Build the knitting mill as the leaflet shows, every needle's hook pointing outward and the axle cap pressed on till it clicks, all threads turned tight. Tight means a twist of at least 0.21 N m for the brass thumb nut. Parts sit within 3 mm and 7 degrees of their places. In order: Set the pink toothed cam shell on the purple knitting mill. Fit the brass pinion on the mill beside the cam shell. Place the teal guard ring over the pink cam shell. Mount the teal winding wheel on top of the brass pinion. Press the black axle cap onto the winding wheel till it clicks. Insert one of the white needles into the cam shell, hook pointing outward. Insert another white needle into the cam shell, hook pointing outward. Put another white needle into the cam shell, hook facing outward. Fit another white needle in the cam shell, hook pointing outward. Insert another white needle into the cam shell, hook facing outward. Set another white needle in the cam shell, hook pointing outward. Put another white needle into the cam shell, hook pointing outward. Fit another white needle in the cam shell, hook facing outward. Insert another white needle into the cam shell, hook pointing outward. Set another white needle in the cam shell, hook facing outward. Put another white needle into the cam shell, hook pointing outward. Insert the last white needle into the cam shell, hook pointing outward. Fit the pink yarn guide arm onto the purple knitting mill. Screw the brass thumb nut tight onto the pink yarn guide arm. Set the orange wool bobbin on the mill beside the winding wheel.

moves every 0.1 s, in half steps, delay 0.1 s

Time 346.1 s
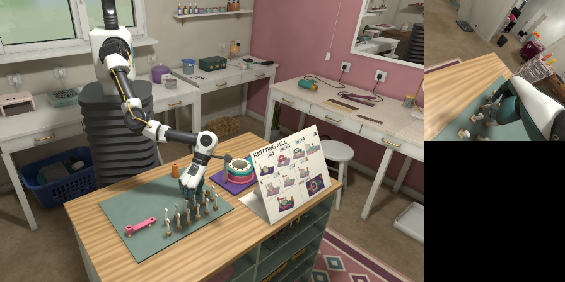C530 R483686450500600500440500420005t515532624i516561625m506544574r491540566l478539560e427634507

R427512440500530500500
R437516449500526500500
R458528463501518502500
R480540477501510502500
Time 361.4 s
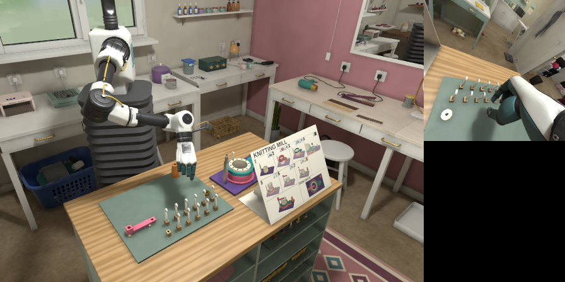C530 R481680479501600500509500400006t515532624i516562625m506544574r490540566l479539559e402613488

R486516433501556502500
R488516432498556501500
R489516430498556501500
R489516428500558500500
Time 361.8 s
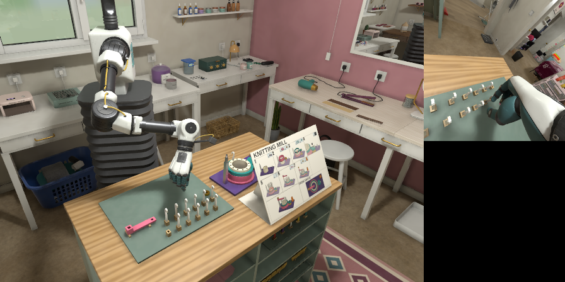C530 R477683465500600501467501406006t515532624i516562625m506544574r490540566l479539559e406624494

R492516427500556500500
R495518428498554501500
R497520435498548501500
R497522442498542501500
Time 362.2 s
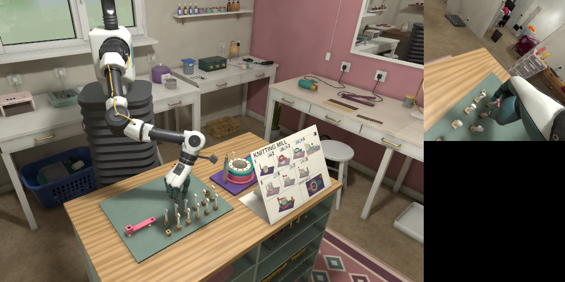C530 R474686451500600501432501426006t515532624i516562625m506544574r490540566l479539559e419632502

R501532458498528501500
R504540473497514499500
R505538484497506499500
R505530490
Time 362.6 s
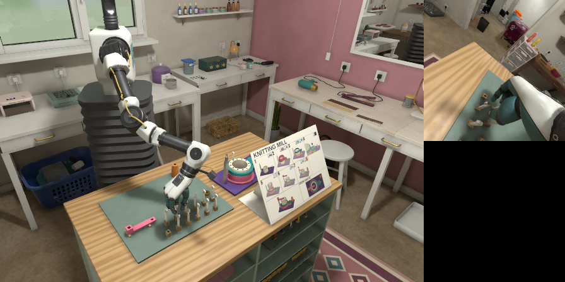C530 R473693445501600501423501437006t515532624i516562625m506544574r490540566l479539559e429634508

R506518494498500501500
hold
hold
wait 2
R508504491
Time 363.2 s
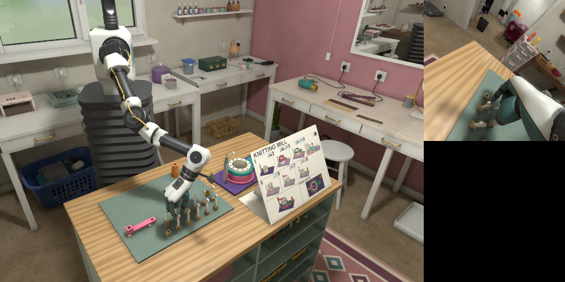C530 R473695445501600501423501437006t515532624i516562625m506544574r490540566l479539559e430635509

hold
hold
R506504494
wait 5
Rt500505500i500495500
hold
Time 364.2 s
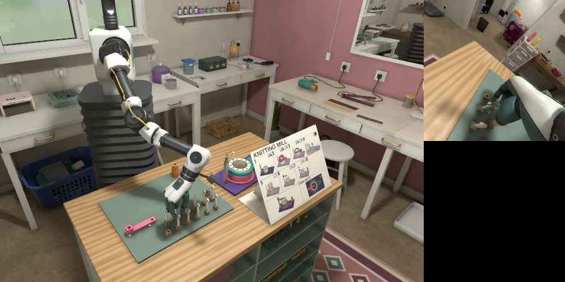C530 R473695445501600500423501437006t515532624i516562625m506544574r490540566l479539559e431634509

Rt500505500i500495500
Rt500505500i501495500
Rt500504500i501495500
Rt500501500
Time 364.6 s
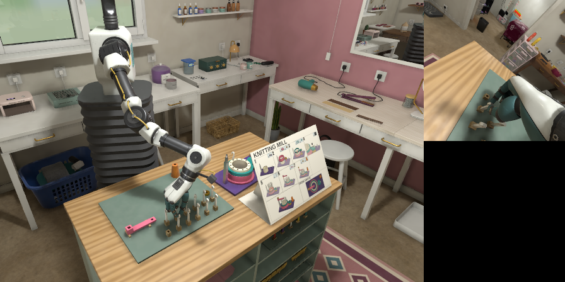C530 R473695445501600500423501437000t515538625i516556626m506544574r490540566l479539559e431634509

Rt501504498i501495498m500500499r500500499
R506506494t501509496i501491496m500500497r500500497l500500497
Ri501493497l501500497
Rt501510497i501492497m500500497r500500497
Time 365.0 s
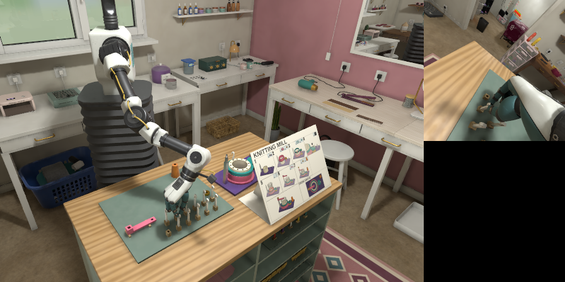C530 R473695445501600500423501437000t515538624i517554625m506544573r490540565l479539559e431634509

Rm500500497r500500497l501501498
Rt501509498m500500497r500500497l501500498
Rm500500497r500500497l500500498
R506490494m500500497r500500497l500500498
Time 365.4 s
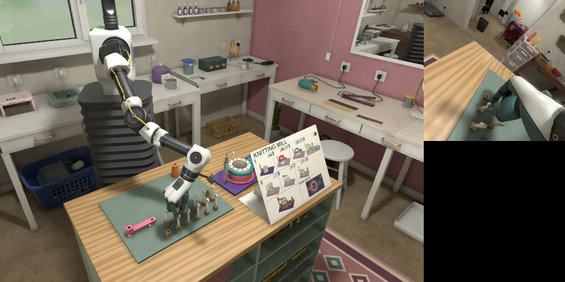C530 R473695445501600500423501437000t515539624i516554625m506544569r490540561l479540555e431634509

R506466494
R511440501504494501500m500500497r500501498l500501498
R520420515515484501500
R530420528524472503500m500500497r499501498l500501498
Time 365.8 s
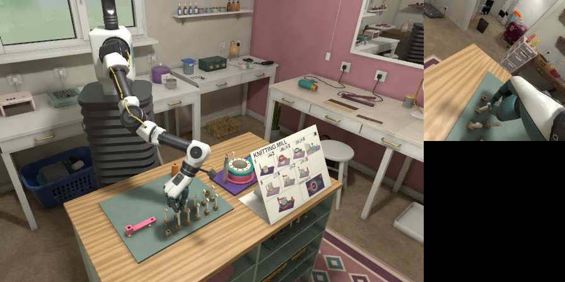C530 R474685446501600502425502434000t515539624i516554625m507544565r491540558l479540552e425630503

R539436540533460504500
R543458547537456504500
R544468549537452503500m500501499r500502499l500501500
R542478549534452499500
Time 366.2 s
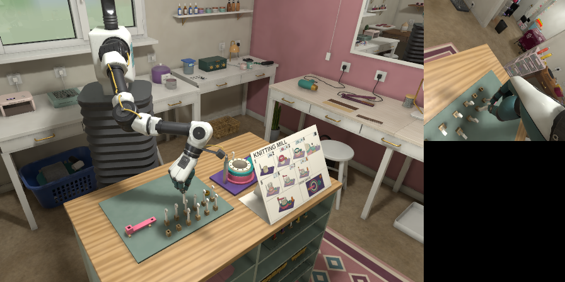C530 R479673455495597522443515419000t515539624i516554625m507544563r490541556l478541551e424625499

R541482547534452499500
R540486546531452498500
R539490548530450496500
R539492548528448495500
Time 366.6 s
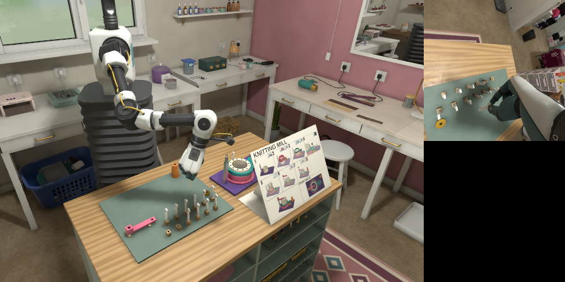C530 R486668467484590541475536410000t515539624i516554625m507545563r490543556l478542551e426624499

R537494547528450495500
R536496545527450493500
R534498546525448492500
R534498544522448491500
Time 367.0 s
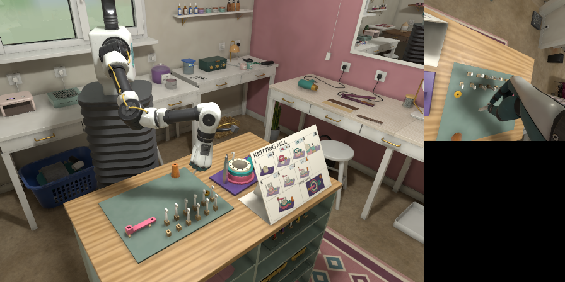C530 R492665479469581550511555417000t515539624i516554625m507545563r490543556l478542551e429624501

R532500544522448491500
R532500544522448489500
R531500542521448487500
R530502540520448485500
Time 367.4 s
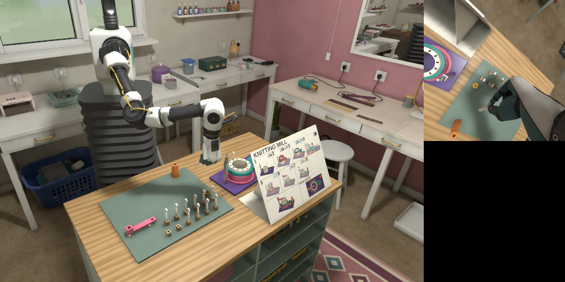C530 R498664491454575547548565442000t515539624i516554625m507545563r490543556l478542551e433627505

R530502540518446484500
R530502540517446482500
R528504539515448482500
R528504539515450480500
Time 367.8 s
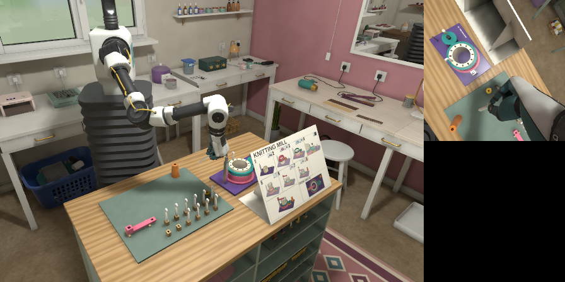C530 R502664499447576538571564471000t515539624i516554625m507545563r490543556l478542551e436628507

R530504539515450480500
R529504537514448479500
R527506537513448477500
R529506537511450475500
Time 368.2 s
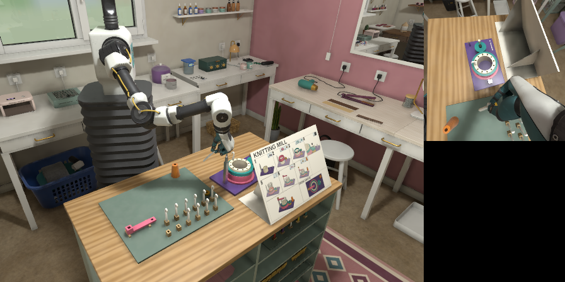C530 R508665509447582523585551514000t515539624i516554625m507545563r490543556l478542551e439630511

R529508537510450473500
R529508537510450473500
R529508537509450472500
R529510537509452470500
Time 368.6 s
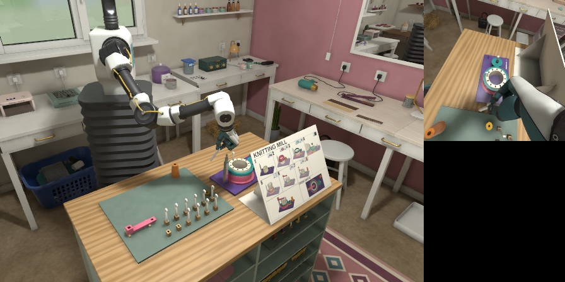C530 R512666516456589512582535545000t515539624i516554625m507545563r490543556l478542551e441632514

R529510537508452468500
R529512537506454468500
R529512537506456468500
R528514535506458468500
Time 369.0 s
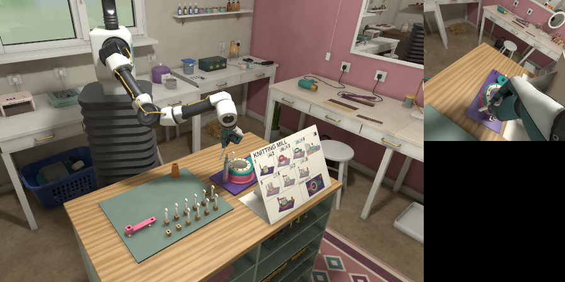C530 R519669525478597503563512577000t515539624i516554625m507545563r490543556l478542551e443634519

R525516532505462471500
R521518527504468475500
R520520521504476480500
R515522514503484484500
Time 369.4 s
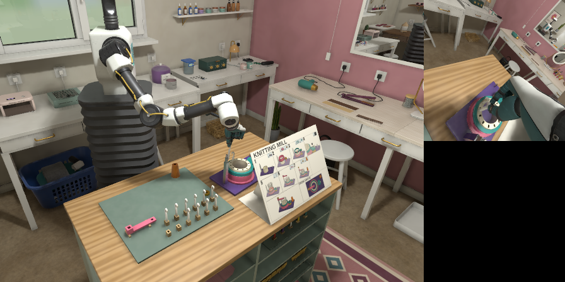C530 R524671532495600503544499590000t515539624i516554625m507545563r490543556l478542551e444636521

R508526506502492493500
R504522499
R505512496500500500500
hold
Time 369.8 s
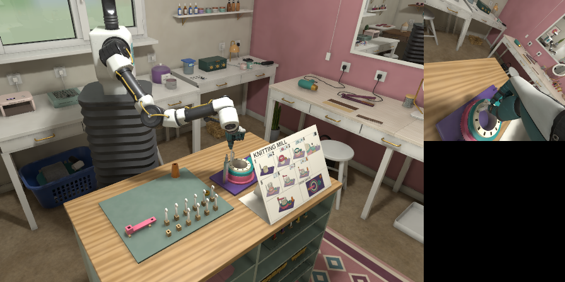C530 R526676534502600505536495593000t515539624i516554625m507545563r490543556l478542551e444637523

Rt502509497
hold
hold
hold
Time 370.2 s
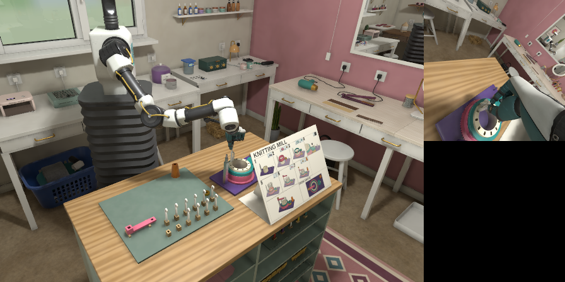C530 R526676534502600504536495593000t515539624i516554625m507545563r490543556l478542551e444637523

R504502499
hold
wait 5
R503504497500496500500
R501506496500494500500
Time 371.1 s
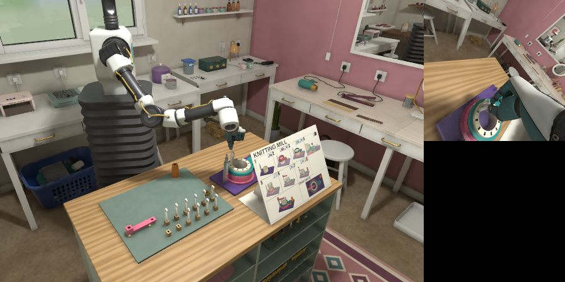C530 R526676534502600504535495593000t516539624i516554625m507545563r490543556l478542551e444637523

R501504496500496500500
R503502497500498500500
hold
hold
hold
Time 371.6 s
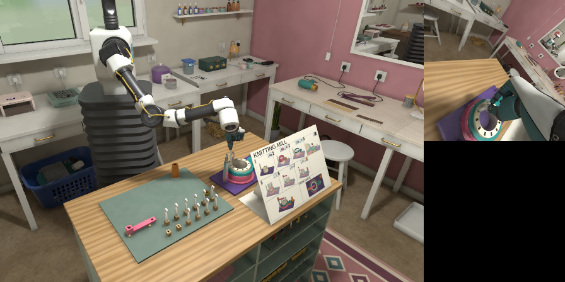C530 R525676534502600504533495594000t516539624i516554625m507545563r490543556l478542551e444637523

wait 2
R505504496
R505506496
R505506496
R503508497
R503508497
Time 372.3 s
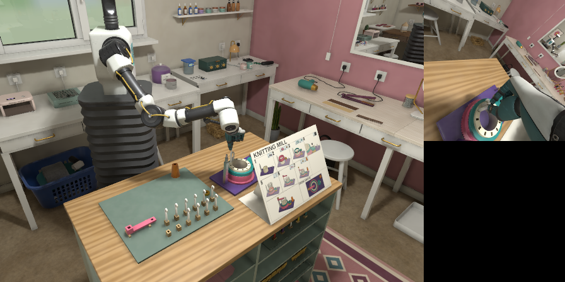C530 R525677534502600504533495594000t516539624i516554625m507545563r490543556l478542551e444637523

R504508499
R506510498
R506512498
R506510498499500503500
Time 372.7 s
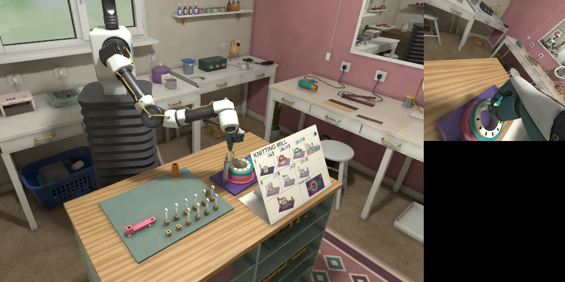C530 R525678534502600504533495594000t516539624i516554625m507545563r490543556l478542551e444638524

R506512498
R506512498
R506512498498500501500
R506512498
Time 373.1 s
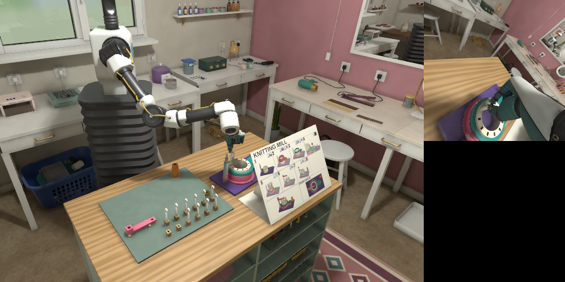C530 R525680534501600504533496594000t516539624i516554625m507545563r490543556l478542551e445638525

R506514500499500503500
R506514498
R506512498
R505512496
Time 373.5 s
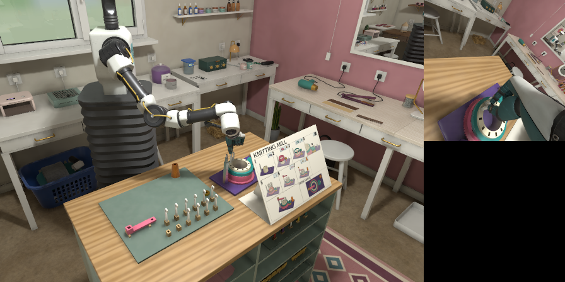C530 R526683534500600503533498594000t516539624i516554625m507545563r490543556l478542551e446638527

R503514497
R504514499
R506514498
R505512496
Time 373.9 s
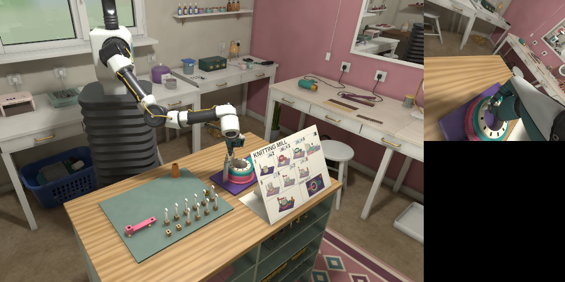C530 R526685534500600503533497594000t516539624i516554625m507545563r490543556l478542551e446639527

R505512496
R503512497
hold
hold
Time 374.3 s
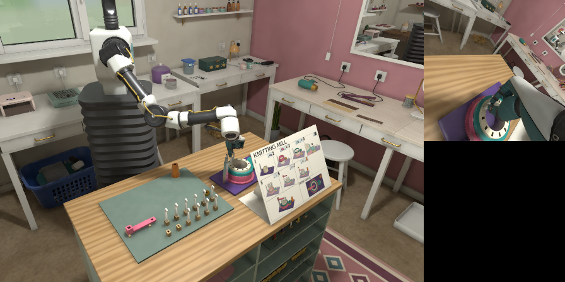C530 R526687534500600503533497594000t516539624i516554625m507545563r490543556l478542551e446639528

Rt501505499i501496499
Rt500499500i500499500
Rt500498500i500502500
Rt500496500i499504500
Rt500495500i499507500m500500502r500499502l500499501
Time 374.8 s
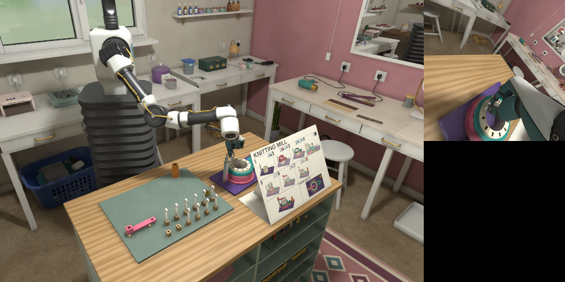C530 R526687534500600503533498594000t515537625i516556626m507545563r490543556l478542551e446639528

Rm500497504r500497503l501498505
Ri500503500m500500505r500498506l500499503
Rm500498505r500499504l501498503
R505490496m500500507r500500503l501498503
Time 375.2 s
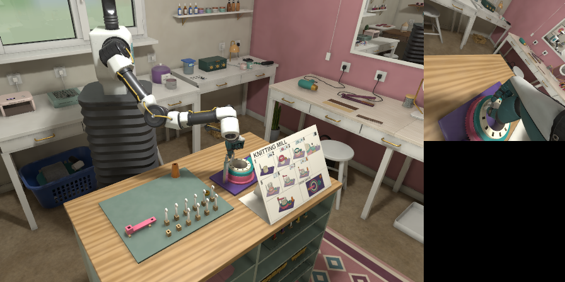C530 R526687534500600503533498594005t515533625i516561626m507543566r490540560l478540555e446639528

R505470496r500500502
R493458485498504501500r500500502l500500502
R468458468498510501500m499501502r500500502l500500502
R449470447500516500500r500500502
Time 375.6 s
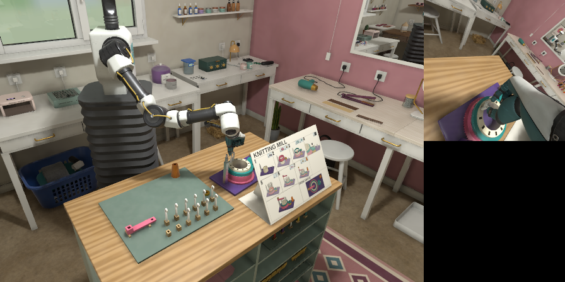C530 R525681533500600502535498594005t515532625i516561626m507543573r490540563l479539558e444638525

R437488432500520500500r500500502
R439502423501522502500
R446510415501524502500l500501501
R461514410500524500500
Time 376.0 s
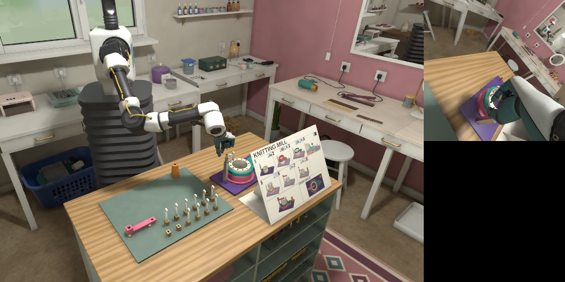C530 R510677518500600501549499587005t515532625i516561626m506544574r490540566l479538559e422629501

R472516404500526500500
R485518399500526500500
R498522398500526500500
R510524396498524501500
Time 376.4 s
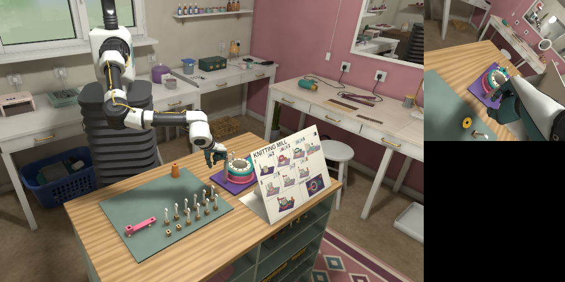C530 R504680500500600501563499578005t515532625i516561626m506544574r490540566l479539560e416619493

R521524398498522501500
R527528409498520501500
R528532421496516501500
R523536442496510501500
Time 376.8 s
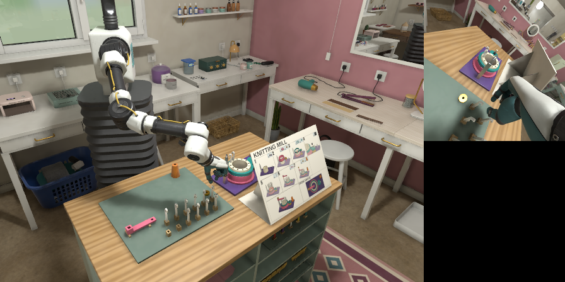C530 R507685478500600501576500565005t515532625i516561626m506544574r490540566l479539560e427623499

R516544465498506501500
R511544482
R507536489
R508524491
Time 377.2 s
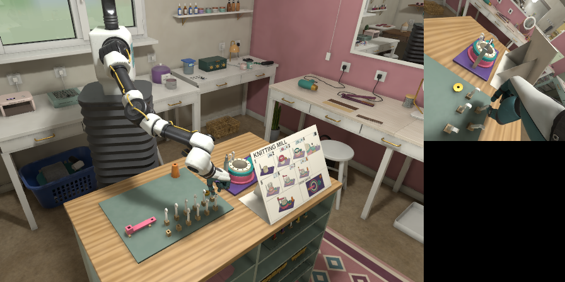C530 R508692473500600500579500562005t515532625i516561626m506544574r490540566l479539560e435624504

hold
hold
hold
hold
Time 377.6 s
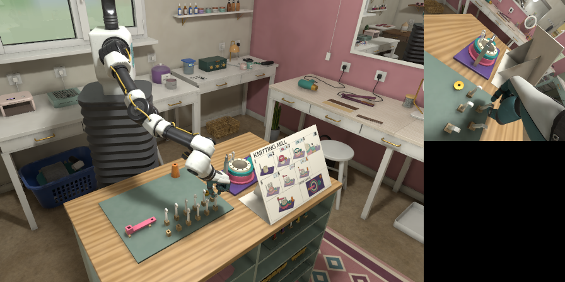C530 R508695473500600500579501562005t515532625i516561626m506544574r490540566l479539560e437624505

hold
R509508491
hold
R509506491
hold
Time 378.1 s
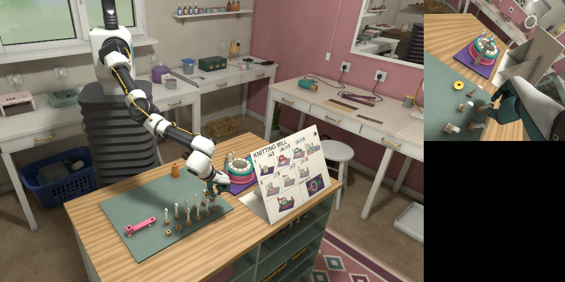C530 R508695473500600499579501562005t515532625i516561626m506544574r490540566l479539560e438624506

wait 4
Rt500506500i500494500
hold
Rt500506500i501494500
Rt500505500i501494500
